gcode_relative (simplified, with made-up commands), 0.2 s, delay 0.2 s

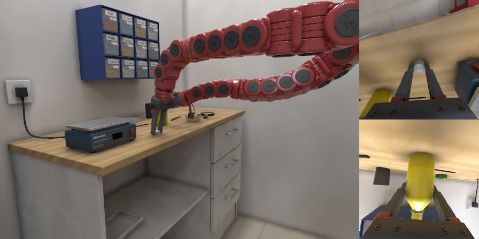R 895 -98 870, 92 8 -39, -9 100 0, 60. L 779 70 817, 26 -4 -96, 15 99 0, 29. Camera 200 841 1025, 51 -84 -17, -85 -52 -1

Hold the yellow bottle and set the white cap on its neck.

T1 G91 G1 X-16.7 Y1.6 Z19.7 A0.0 B0.0 C2.1 S54.9
T2 G91 G1 X-2.6 Y0.9 Z12.7 A-0.4 B-0.1 C2.3 S24.9
